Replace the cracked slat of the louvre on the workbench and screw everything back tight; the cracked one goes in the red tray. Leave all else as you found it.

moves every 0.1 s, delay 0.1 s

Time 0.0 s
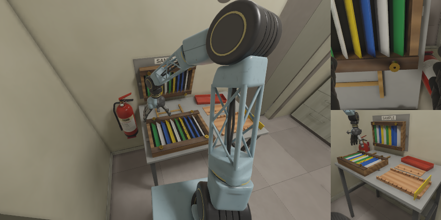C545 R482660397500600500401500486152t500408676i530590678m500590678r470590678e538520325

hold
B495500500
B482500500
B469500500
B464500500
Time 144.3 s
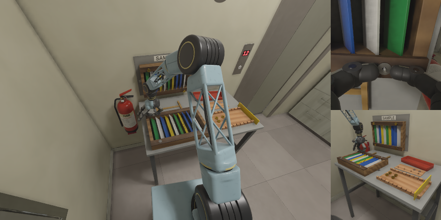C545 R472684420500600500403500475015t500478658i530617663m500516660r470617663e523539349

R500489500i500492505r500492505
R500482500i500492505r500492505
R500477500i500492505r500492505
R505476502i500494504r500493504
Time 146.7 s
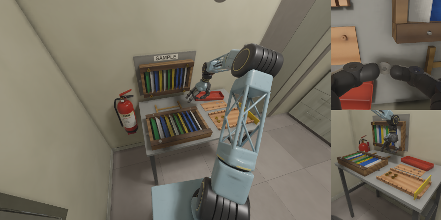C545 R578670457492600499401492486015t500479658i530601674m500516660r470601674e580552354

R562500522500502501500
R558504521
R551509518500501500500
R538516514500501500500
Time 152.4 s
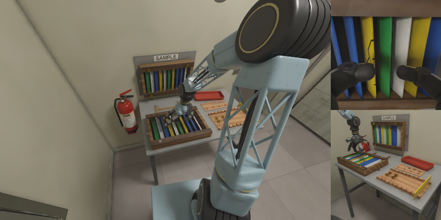C545 R520670387497600500402497479031t500472658i530625657m500526661r470624657e548515314

R449500455500499499500
R450500455500499499500
R453502457
R458506462499498500500
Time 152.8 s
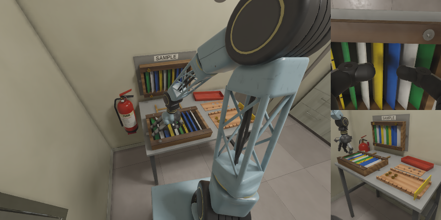C545 R500670370499600501403500478031t500472658i530625657m500526661r470624657e539512306

R464511468499498500500
R473514477
R481514484
R490512491
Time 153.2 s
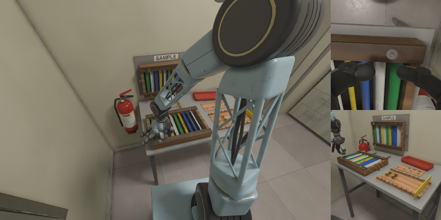C545 R489675359500600500403500476031t500472658i530625657m500526661r470624657e533512307

R495509495
hold
hold
hold
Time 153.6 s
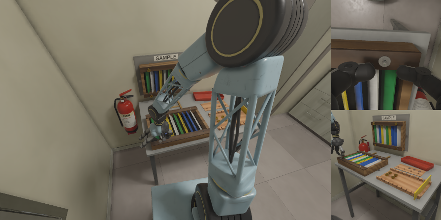C545 R487677358500600500403500476031t500472658i530625657m500526661r470624657e532513309

R500503501
R500506501
R500511501
R500513501
R500513500
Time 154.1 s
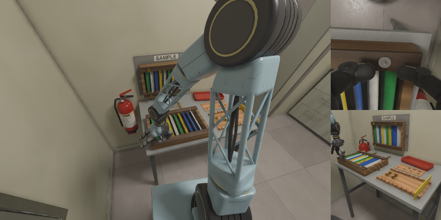C545 R487680358500600500403499476031t500472658i530625657m500526661r470624657e531515313

R500510500
R500507500
hold
R500502500
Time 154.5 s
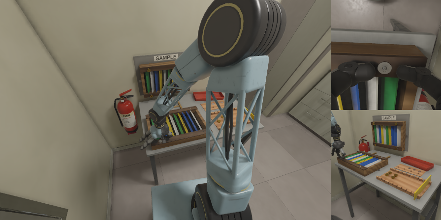C545 R487684359500600500403499476030t500472658i530625657m500526660r470624657e530516316

R501501500
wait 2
Rm500499500
R500501500t500503500m500496500
R500502500t500504500m500495500
Rm500495500
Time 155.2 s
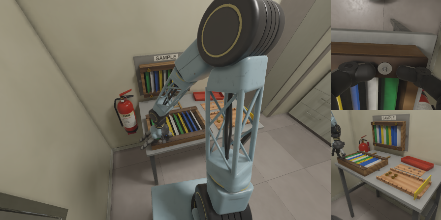C545 R487684359500600500403500476026t500474658i530625657m500523660r470624657e530516316

Rt500504500m500495500
Rm500495500
Rt500503500m500495500
Rt500503500m500495500
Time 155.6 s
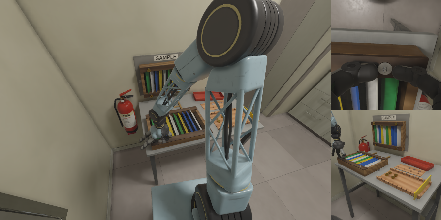C545 R487684359500600500403500476017t500477657i530625657m500518660r470624657e530516316

Rt500503500m500495500
Rt500499500m500500501
Rt500500499i500498502m500497498r500498502
Rt500502499i500493506m500496498r500493506
Rm500496498
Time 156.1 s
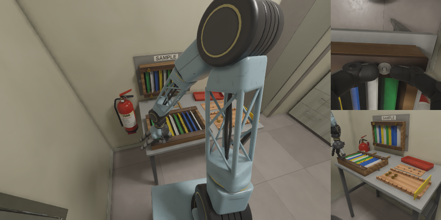C545 R487684359500600500403500476015t500478657i530624658m500516660r470624658e530516316

Ri500492506m500495498r500492506
Rt500503499i500492506r500492506
R501499500i500492506r500492506
R501497500i500492505r500492505
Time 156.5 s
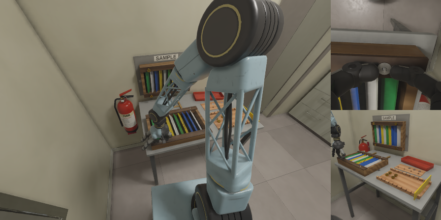C545 R487684359500600500403500476015t500478657i530614665m500516660r470614665e530516316

R500491500i500492505r500492505
R500485500
R500479500i500493504r500493504
R502476501
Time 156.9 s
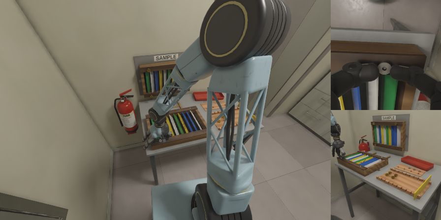C545 R487680359500600500403500476015t500478657i530606671m500516660r470606671e532514311

R507476507
R514479514
R525486525500501500500
R536492533
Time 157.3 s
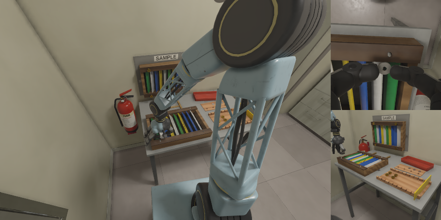C545 R492671364499600500403499476015t500478657i530601673m500516660r470601673e536511305

R544496542500502501500
R549499546499502501500
R550500548500502501500
R550500548500502501500
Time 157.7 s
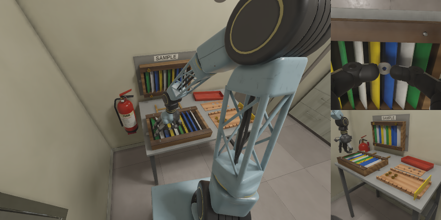C545 R509670379498600499402498478015t500478657i530601673m500516660r470601673e544514312

R550500547
R551500548500502501500
R550501548
R550500548501502501500
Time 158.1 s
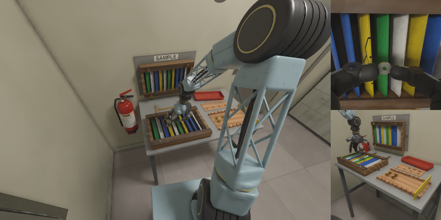C545 R531670400496600498402495481015t500478657i530601673m500516660r470601673e555519321

R550500548501502501500
R551500548
R550500548500501501500
R549500547500502501500
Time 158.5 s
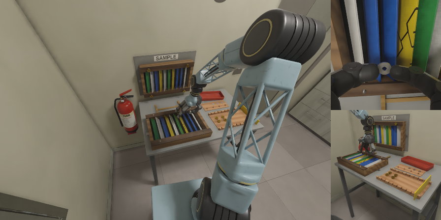C545 R549670417494600499402494482015t500478657i530601673m500516660r470601673e565527331

R550500547
R550501548501502500500
R550501548501502501500
R550501548501502501500
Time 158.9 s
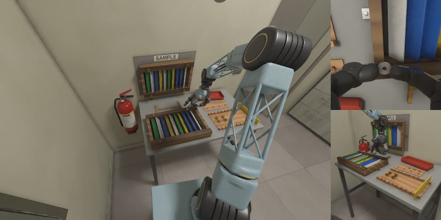C545 R572670438492600498401492485015t500478657i530601673m500516660r470601673e576538342

R550500547501502501500
R549500547
R544504543501501501500
R539510537
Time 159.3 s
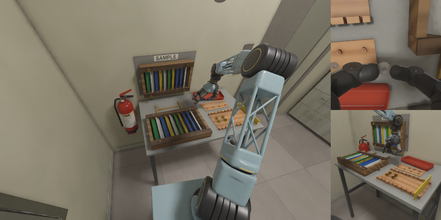C545 R589670454491600498401490487015t500478657i530601673m500516660r470601673e585553353

R529518527501501500500
R520524519
R511530511
R506534507501501500500
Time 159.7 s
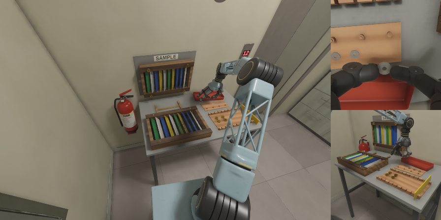C545 R601679465490599498401490488015t500478657i530601673m500516660r470601673e589566360

R504536504
R503535504
R503531503
R502525503
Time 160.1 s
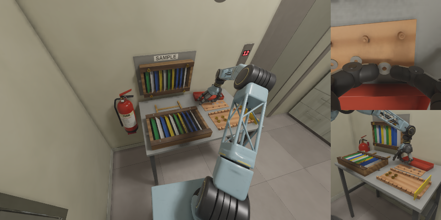C545 R602691466489599499401489489015t500478657i530601673m500516660r470601673e591574364

R502518501
R501512500
R500507500
R500504500
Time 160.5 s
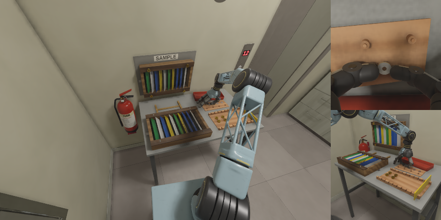C545 R603698467489599499401489489015t500478657i530601673m500516660r470601673e592577366

hold
hold
R500500500t500501500m500497499
Rt500500501m500499500
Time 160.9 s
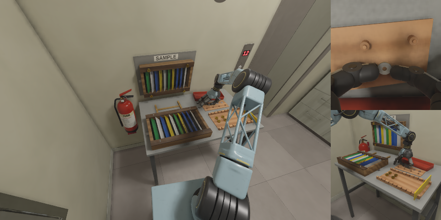C545 R603699467490599499401490489015t500478657i530601673m500516660r470601673e592577366

R500499500t500499500m500501500
hold
Rt500498500m500502500
Rt500496500i500510494m500506500r500510494
R500498500t500493500i500516490m500509500r500516490
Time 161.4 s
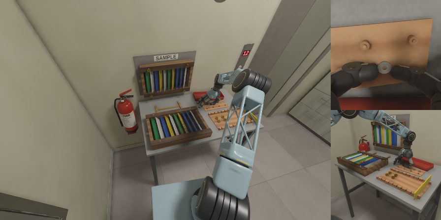C545 R603698467490599499401489489019t500476658i530602673m500518660r470602673e592577366

R500495499t500490500i500516489m500511500r500516489
R499488500500500499500i500514490m500510500r500514490
R499482500i500509493m500506500r500509493
R499474500500500498500t500498501i500506495r500506495
